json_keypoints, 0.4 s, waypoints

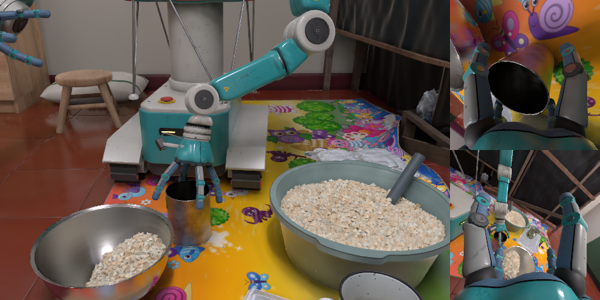R 462 -220 461, -12 99 -7, 97 10 -21, 126, tips 0 -73 123, 72 0 123, 0 72 123, -72 0 123. L 424 57 99, 34 -9 -93, -83 -50 -25, 126, tips 0 72 123, 73 0 123, 0 -73 123, -73 0 123. Camera 1148 227 520, -92 -11 -39, -12 99 0
{"right": {"points": [476.4, -339.0, 468.9, 390.8, -227.8, 475.7, 532.9, -212.5, 445.3], "thumb": [0.0, -72.5, 123.2], "index": [72.4, 0.0, 123.3], "middle": [0.0, 72.4, 123.3], "ring": [-72.4, 0.0, 123.3]}, "left": {"points": [383.1, 68.3, 211.2, 364.0, 20.4, 80.5, 484.7, 93.9, 117.6], "thumb": [0.0, 72.3, 123.0], "index": [73.0, 0.0, 123.2], "middle": [0.0, -72.6, 123.0], "ring": [-72.7, 0.0, 123.3]}}

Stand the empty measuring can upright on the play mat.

{"right": {"points": [476.4, -339.0, 469.0, 390.7, -227.8, 475.8, 532.8, -212.5, 445.4]}, "left": {"points": [373.0, 69.2, 290.9, 354.7, 22.4, 159.6, 475.2, 95.6, 198.2], "thumb": [0.0, 72.4, 123.6], "index": [72.9, 0.0, 123.3], "middle": [0.0, -73.3, 122.6], "ring": [-72.2, 0.0, 123.2]}}
